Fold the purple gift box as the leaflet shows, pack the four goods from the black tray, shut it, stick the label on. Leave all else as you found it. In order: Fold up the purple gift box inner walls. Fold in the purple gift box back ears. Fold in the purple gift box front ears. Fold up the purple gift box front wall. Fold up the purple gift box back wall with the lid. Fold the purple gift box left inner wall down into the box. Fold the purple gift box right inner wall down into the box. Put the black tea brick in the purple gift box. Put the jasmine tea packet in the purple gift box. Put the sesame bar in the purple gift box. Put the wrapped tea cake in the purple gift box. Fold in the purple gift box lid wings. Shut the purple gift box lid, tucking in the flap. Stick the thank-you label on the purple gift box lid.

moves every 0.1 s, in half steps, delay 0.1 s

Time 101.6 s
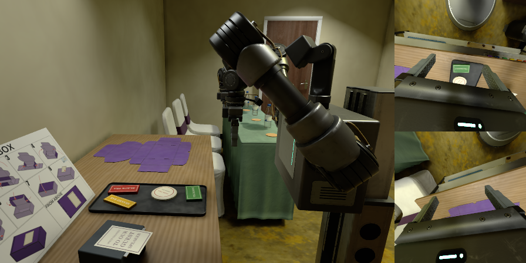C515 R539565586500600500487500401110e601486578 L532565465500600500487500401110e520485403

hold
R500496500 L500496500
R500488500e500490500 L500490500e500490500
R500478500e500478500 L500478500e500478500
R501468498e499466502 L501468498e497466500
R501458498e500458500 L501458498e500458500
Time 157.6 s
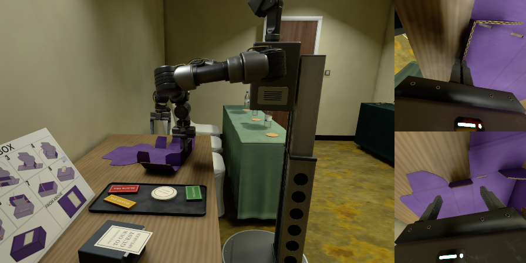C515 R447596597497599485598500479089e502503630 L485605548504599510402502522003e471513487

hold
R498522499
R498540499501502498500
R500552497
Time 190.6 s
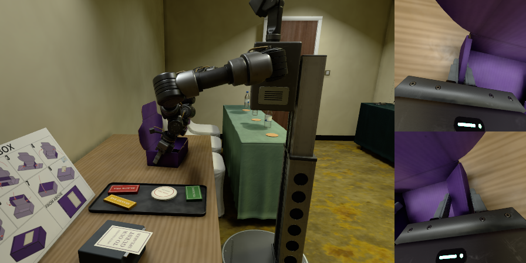C515 R461609583452588502519508598044e505515637 L449613531453588509519500598009e472519471

R489514515513500499490
R491510516503500500481
R495508521
R496506519500502500490
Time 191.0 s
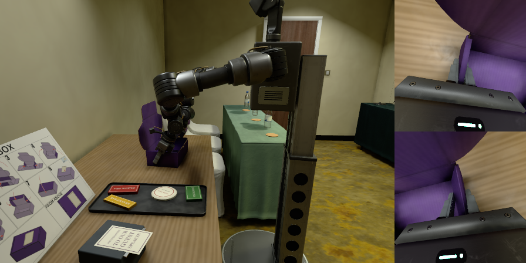C515 R460610586452587509519501598023e504516631 L449613531453588509518500598009e472519471

R495506516501502498490
R495504514503500500490
R495504511502500501491
R495504511503502500495
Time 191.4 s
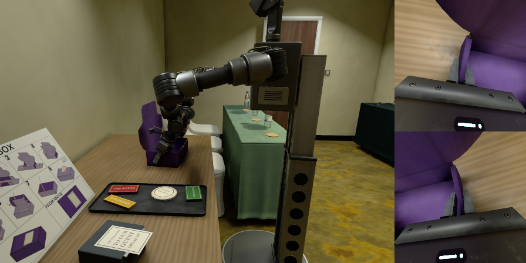C515 R460611587453588508518500598014e504516633 L449613531453588509518500598009e473519471

R495508514511502498500
R496514519520502497500
R496520519
R497526518510502497500
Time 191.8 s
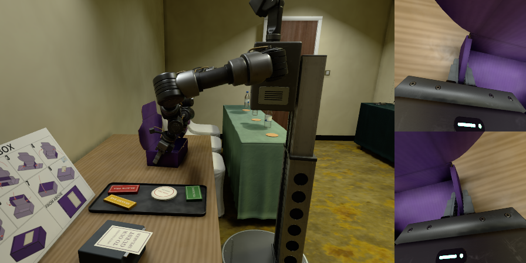C515 R460611588453587514519494598013e503516630 L449613531453588509518500598009e473520471

R498528513
R498532513
R496536512
R496538512
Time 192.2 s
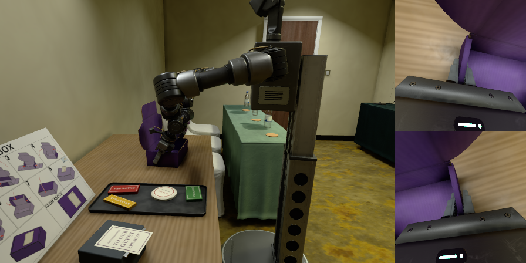C515 R461613588455588515519493598014e503517628 L449613531453588509518500598009e472520471

R496536512
hold
hold
R493530512
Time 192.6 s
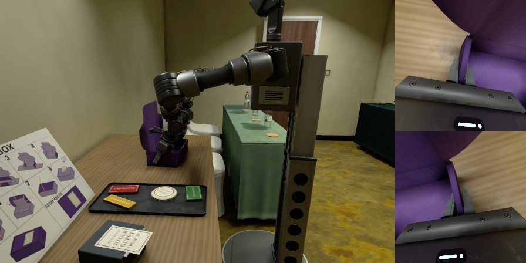C515 R461614588457589515520493598014e503518628 L449613531453588509518500598009e472520471

hold
R493528512504498508513
R494522508504500505500
R496512502502500501523
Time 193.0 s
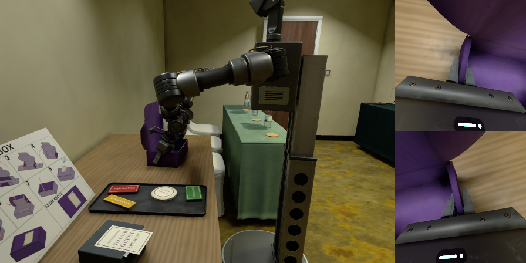C515 R461614588458589515519493598015e503518628 L449613531453588509518500598009e473520471

R497504498498498503500
R496494499496496509500
R494488501495496514500
R496486502493496512500
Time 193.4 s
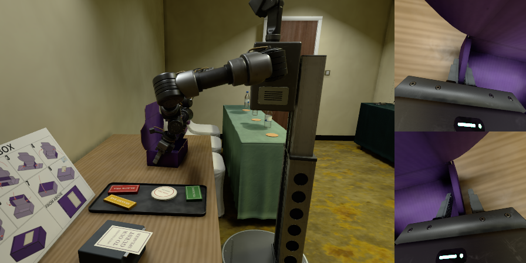C515 R461613588457589512518495598037e503517629 L449613531453588509518500598009e472520471

R497490500
hold
hold
R497502500
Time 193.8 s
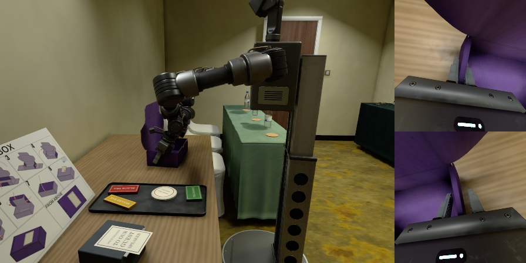C515 R461611588453588509517498599037e504516633 L449613531453588509518500598009e473519471

hold
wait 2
R498504503
hold
hold
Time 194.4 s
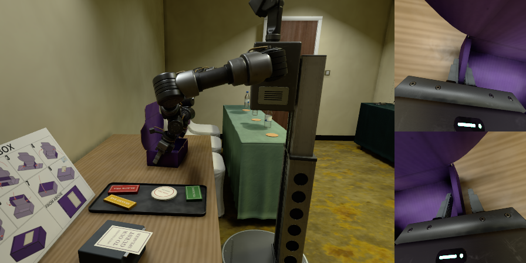C515 R461611588453588509517498599037e504516633 L449613531453588509518500598009e472519471

hold
R497502500500500500491 L497506500500502500518
R502494501e498490499 L501494498500500500500
R517468497e496470502 L518460496e493470500
R535436493 L538424493502498501540e490448497
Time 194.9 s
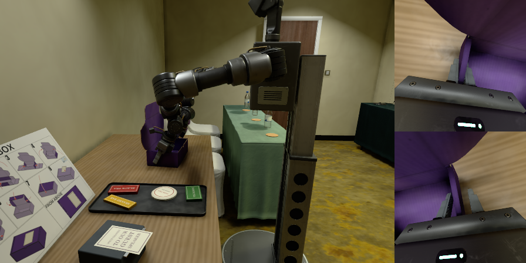C515 R461611588453588509517498599029e504516633 L449612530454588509518500598016e472519471

R549416491496506499500 L548408488510486497540e492442491
R550412497487516498500 L544418480518468493532e495452484
R545436513474536495500 L528442476528446486500e498470466
R539462528462554492500 L513464472536430482500e502478457
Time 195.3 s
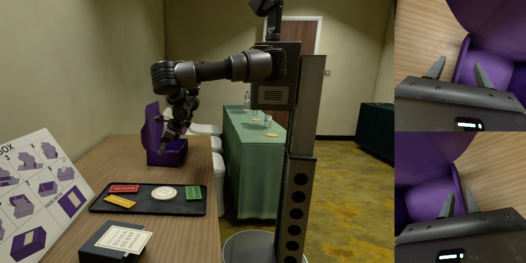C515 R470595587453588507523504597028e503506635 L458596527455589510505492600069e471509469

R542482544454566488500 L502478467540420480500e502468450
R549490551454568488500 L498482466540418480500e508474449
R556494556455568487500 L494484464537416480500e511486448
R557498557456568485500 L490486463534416480500e512496449
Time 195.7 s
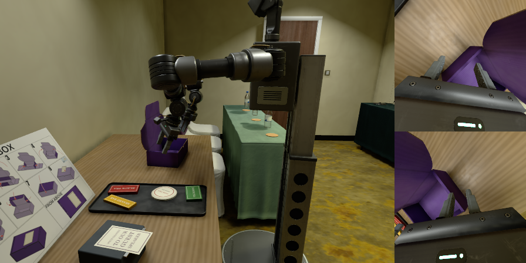C515 R479591596461592499562527573028e510504651 L458592521462592512452469582069e472504460

R556500559459568482500 L482492457531414481500e513496452
R555504557461568482500 L475494457530414482500
R551504555463568480500 L470496453528414486500
R551504552462570477500 L467498451528412486500
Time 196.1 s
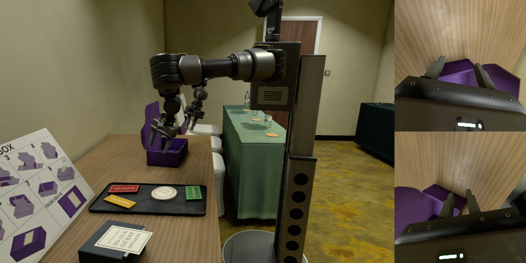C515 R490591607469594489590533528028e524506669 L454590513467594511412465533069e474504450

R542502544465570474500 L462502450527412487500
R534502532469566475500 L457504451525412489500
R520504517480544483500 L447508447524410491500
L443512443523410492500e513510472
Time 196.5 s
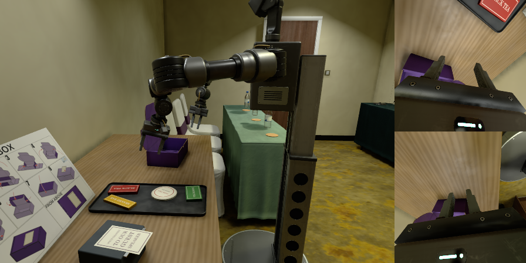C515 R498592615477595480596519478028e538509681 L446590503469595508408473471069e477506441

R500500500498502499500 L435514440524410495500e512510477
L430518436524410495500e510512483
L423522436522410497500
L415522433521410498500
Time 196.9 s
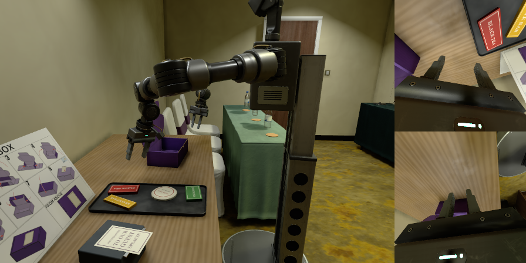C515 R498592615477595479595517474028e540509683 L433593491470595505442486420069e480508437

R500502500 L406528429520412500500
L403528429520418500500
L434522451513446502500
L470508480506476502500
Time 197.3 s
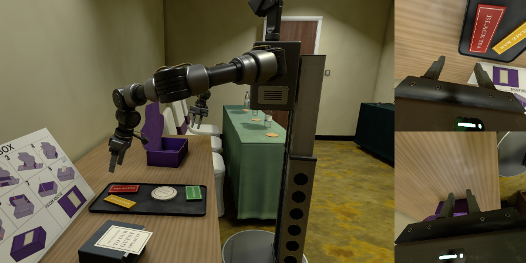C515 R498592615477595479595517474028e540509683 L415598478470595500496499400069e479513439

hold
hold
hold
hold
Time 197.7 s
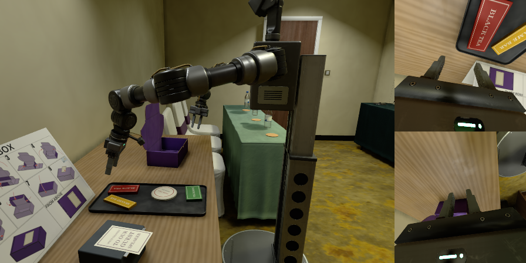C515 R498592615477595479595517474028e540509683 L413599477469595500501500400069e479514440

hold
R501498498
L500498500
hold
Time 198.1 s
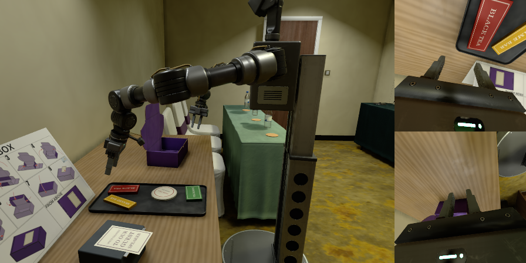C515 R498592615477595479595517474028e540509683 L413599477469595500500500400069e479514440

hold
hold
B499500500
B491500504
B477500511
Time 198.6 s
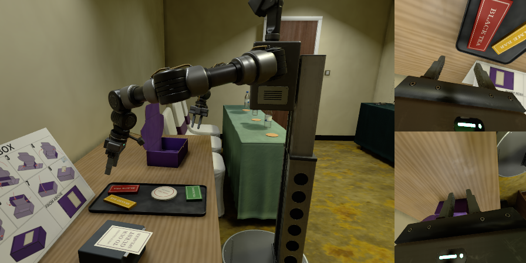C515 R498592615477595479595517474028e540509682 L413599477469595500500500400069e479514440

L507496498 B468500516
B469500515
B481500509
R496502502
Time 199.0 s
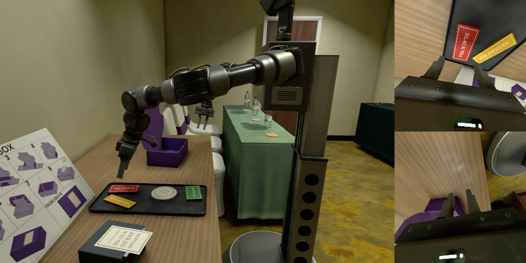C515 R508591608478595478596518478028e545509678 L429598467469595499504500400069e493514434

hold
hold
hold
hold
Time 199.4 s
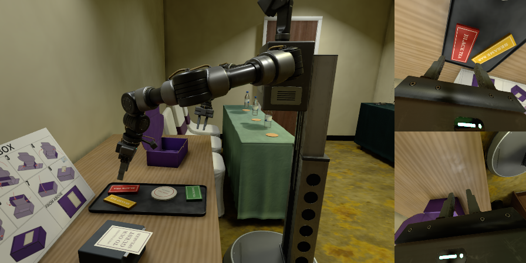C515 R506592609479595478596516478028e546509678 L427600467470595499504500400069e496514433

hold
hold
hold
hold
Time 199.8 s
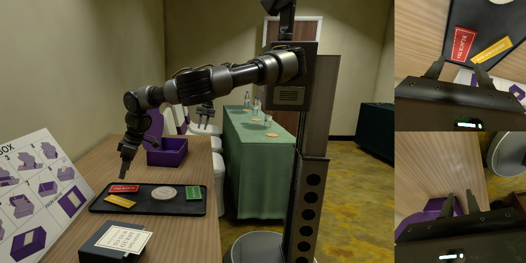C515 R508591608478595478596517478028e546509678 L428599467469595499504500400069e496514433

hold
R497476500507466508516 L504464498
R486458502513432512500 L501444498
R474448505517414515500 L497476498
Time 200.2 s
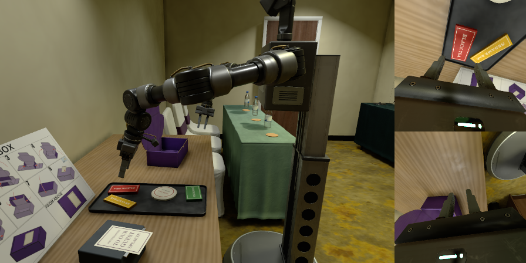C515 R507589609478595478598520492031e546508678 L428595467469595499504500400069e496513432

R468452506517412515500 L500532497500500500500
R464456506517410515500e486456492 L500546497
R460458508515410516500
R460460508515410516500 L500502500
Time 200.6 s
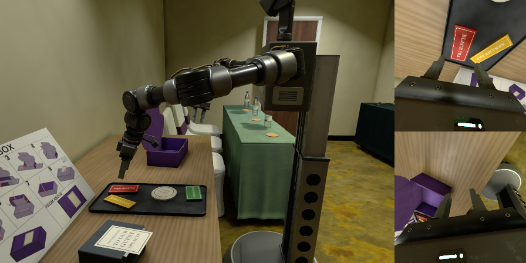C515 R500580610483596477582527551044e544500677 L428598467469595499504500400069e496514432

R458462509513412517500
R456466510513410517500
R453468510511410518500
R451472509511410518500e480464480
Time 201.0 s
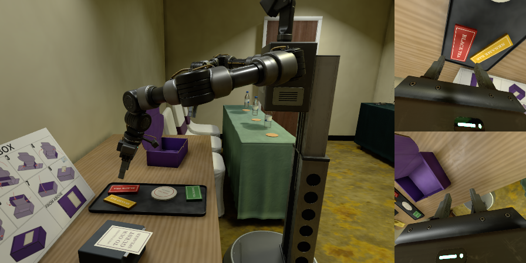C515 R492573612487596476534527590044e541494674 L428598467469595499504500400069e496514432

R454474508510410517500
R456476510510410517500
R456480510509410519500
R456484510507410518500 L500500500
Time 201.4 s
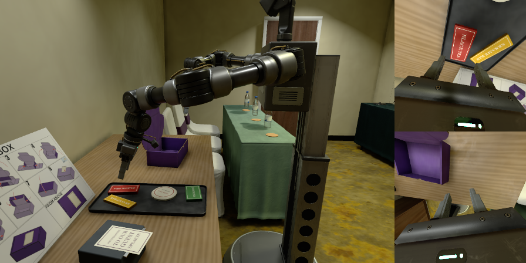C515 R483568614491596475474522594044e536488669 L428598467469595499504500400069e496514432

R458488509507408518500
R462494507506410519500
R465502507506410519500
R472514507503410520500
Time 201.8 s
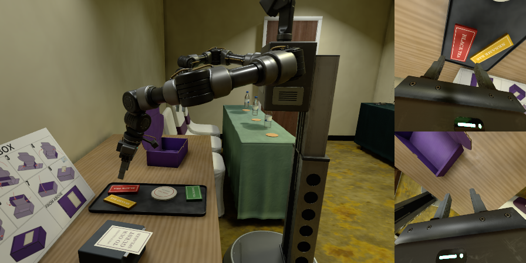C515 R475566615494596474422512562044e532484664 L428598467469595499504500400069e496514432

R479522505504414518500e480490473
R488518503502442511500e485492479
R494506501501476506500
hold
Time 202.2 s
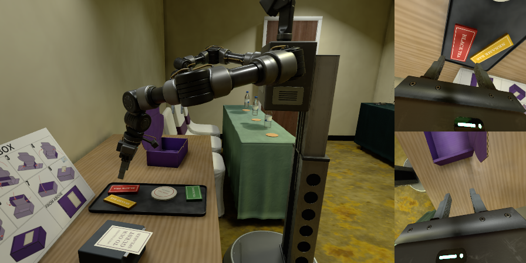C515 R471569616498597474402503519044e527482658 L428598467469595499504500400069e496514432

R503500500
R503500500500500500500
hold
L500504500
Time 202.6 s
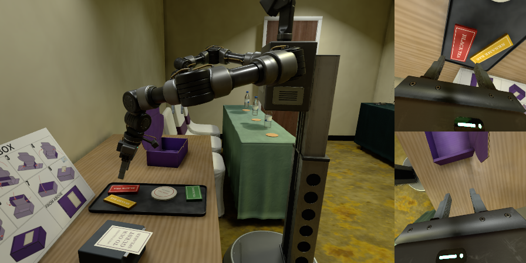C515 R471569616497597474402502518044e528482658 L428598467469595499504500400069e496514432

L502528501
L502552504
R500500500 L502562504
L500556503
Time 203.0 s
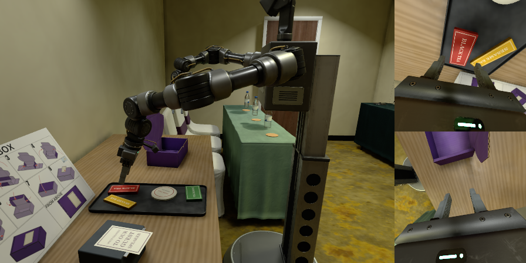C515 R471569616497597474402502518044e528482658 L428605467469595499504500400069e496517433

L502548501
L502540501
L502526501e500508507
hold
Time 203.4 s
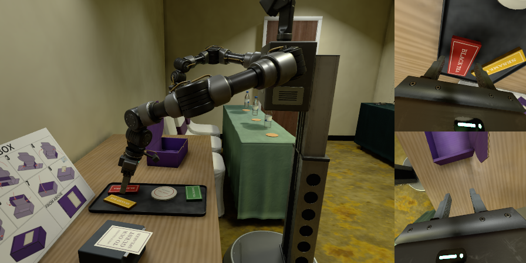C515 R471569616497597474402502518044e528482658 L428614467469595499504500400069e496523436

hold
L500498500500500500492
hold
L501498498500500500492
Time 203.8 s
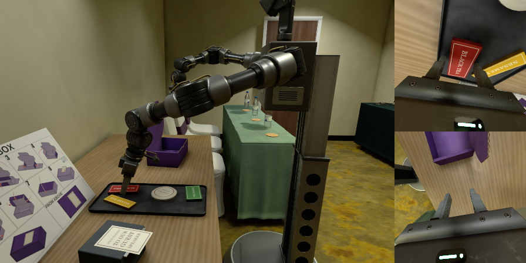C515 R471569616497597474402502518044e528482658 L428614467469595499504500400061e496523437

L500500500500500500492
L500500500500500500492
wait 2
L500500500500500500492
hold
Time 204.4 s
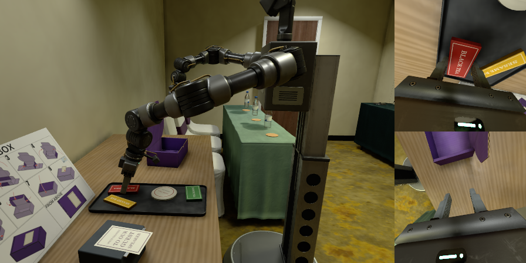C515 R471569616497597474402502518044e528482658 L428614467469595499504500400054e496523437

hold
L509470494
L524442495501502498500
L550424520508506496500
L579428555513510492500
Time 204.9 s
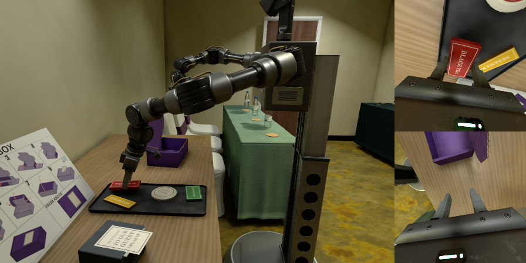C515 R471569616498597474402502518044e528482658 L431608467469595499504501400054e497520433

L583434593517514490500
L572446622518516489500e488480513
L559454640518518486500
L551460647517518487500
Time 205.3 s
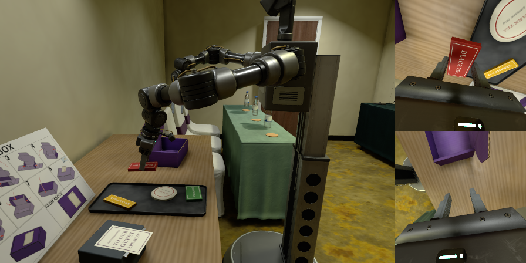C515 R472569616497597474402502518044e527482658 L446595485476596513495512401054e498515428

L547466649515516489500
L544468649516514492500
L541472650515514493500e470498582
L539476650512514494500e470496595
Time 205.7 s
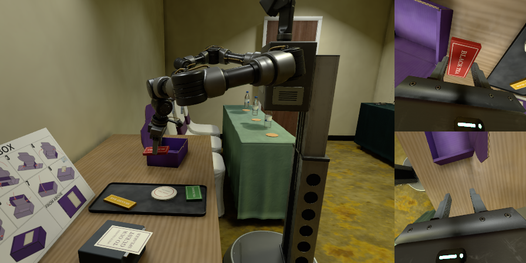C515 R471569616497597474402502518044e528482658 L455589514484596525486523404054e492515441

L535482648507512498500e472498609
L531488650504510501500e478502618
L528494647498508506500e484498637
L525504645488504513500e493492661
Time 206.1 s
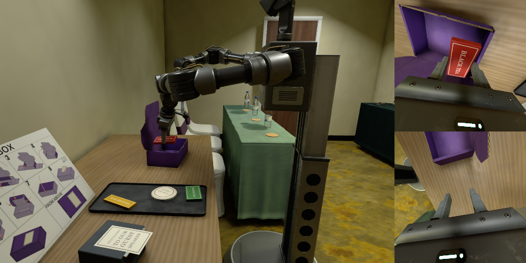C515 R471569616497597474402502518044e527482658 L462586543488595530478527406054e487514461

L519522633469494525500e510484699
L513532614458488531500
L507522572467490525500
L501506528485494514500
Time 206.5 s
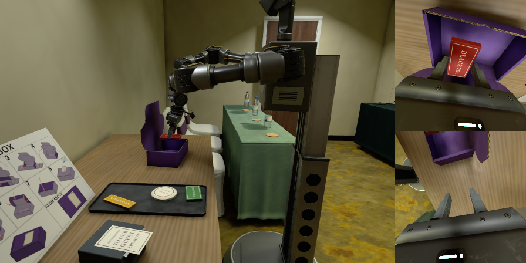C515 R471569616497597474402502518044e527482658 L466590568473596510479504402054e489512498

hold
hold
hold
hold
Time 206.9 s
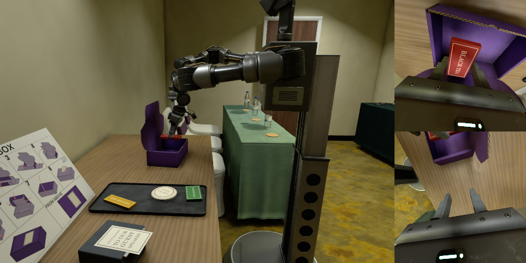C515 R471569615497597474402502518044e528482658 L465591569470595506481500402054e492512507

hold
L504498505
L503498502
hold
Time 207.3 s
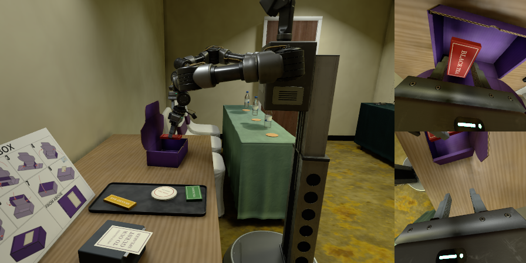C515 R471569616497597474402502518044e528482658 L466591570470595506481500402054e492512507

hold
hold
L499542502
L497584500
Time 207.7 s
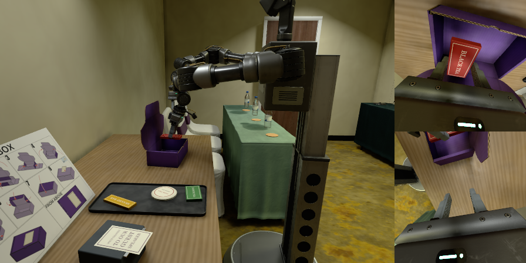C515 R471569616497597474402502518044e528482658 L466591570470595506481500402054e492512507

L498606499
L498594499
L500574500
L502552501502500501511
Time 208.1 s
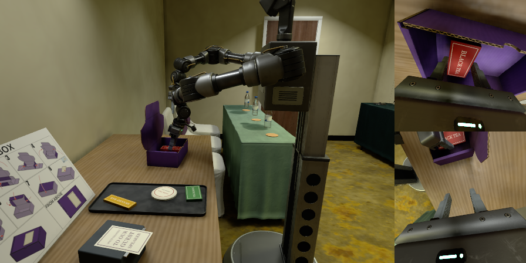C515 R471569616497597474402502518044e528482658 L465610570470595506481500402054e495522509

L502528501
hold
hold
hold
hold
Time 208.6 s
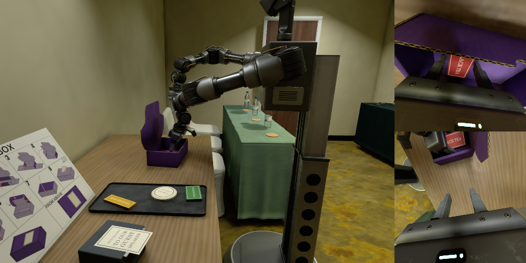C515 R471569616497597474402502518044e528482658 L465615570469595506481501402065e497527509

hold
hold
L498500496
L499500494
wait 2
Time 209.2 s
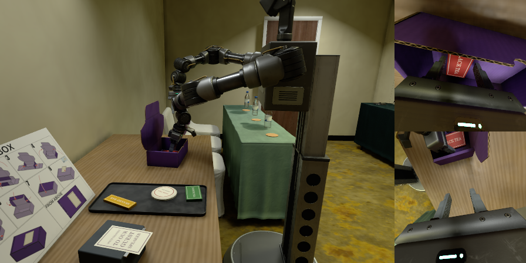C515 R471569616497597474402502518044e528482658 L465615569469595506481501402065e496527509

hold
L500462500e490472500
L500424500498502499507e482448494
L500390500498508499500e475430489
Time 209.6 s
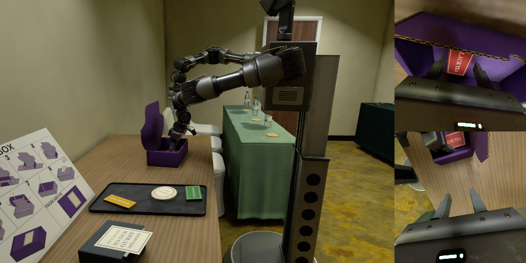C515 R471569616497597474402502518044e528482658 L465611569469595506481501402065e496526508

L503386492497518498500e475430479
L503408472494544495500e470430453
L506444448490570493500e467428431
L511470411487584491500
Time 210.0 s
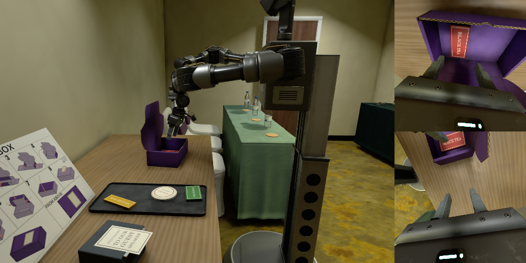C515 R472569616497597474402502518044e527481658 L466592566472596509462498407072e491512504

L516478383484586491500
L519486363486576492500
L521492354486568492500
L521498349489556492500e502480362
